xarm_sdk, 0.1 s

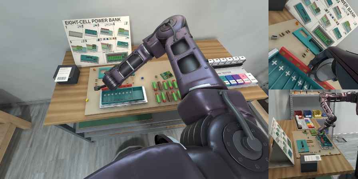R 487 -114 88, -1 -4 -100, 94 -34 0, 2, tips 13 33 105, 20 47 106, 6 48 105, -8 35 47, -18 35 43. Base. Camera 114 -34 616, 49 -25 -84, -46 -89 0
arm.set_servo_cartesian([486.9, -114.0, 87.7, 179.8, 2.6, 69.8])
arm.set_gripper_position(17)
arm.move_thumb(12.7, 33.3, 104.7)
arm.move_index(20.1, 47.3, 105.5)
arm.move_middle(5.5, 47.6, 105.0)
arm.move_ring(-8.2, 34.9, 47.5)
arm.move_little(-18.4, 35.1, 43.0)
base.move(0.0, 0.0, 0.0)

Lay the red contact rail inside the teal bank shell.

arm.set_servo_cartesian([486.4, -114.2, 86.5, 179.5, 2.4, 69.5])
arm.set_gripper_position(0)
arm.move_thumb(14.6, 48.8, 98.7)
arm.move_index(18.4, 39.4, 102.6)
arm.move_middle(4.9, 40.8, 101.6)
arm.move_ring(-8.3, 34.6, 47.7)
arm.move_little(-18.2, 35.1, 42.9)
base.move(0.1, 0.0, 0.0)
